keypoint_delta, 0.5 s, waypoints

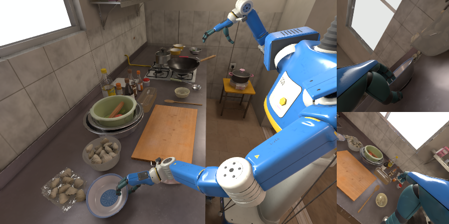R 295 275 1047, 0 100 0, -98 0 19, 96, tips 15 -37 107, 21 130 107, 4 130 108. L -187 700 368, -58 79 -20, 74 62 26, 31, tips 15 -24 125, 21 -69 125, 4 -71 125. Base. Camera 734, 0 60 80, 100 0 0

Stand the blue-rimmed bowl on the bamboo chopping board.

R500500500t500500500i500500501m500500500 L500500500488489495513510504t500491500i500509500m500508500 B500500500
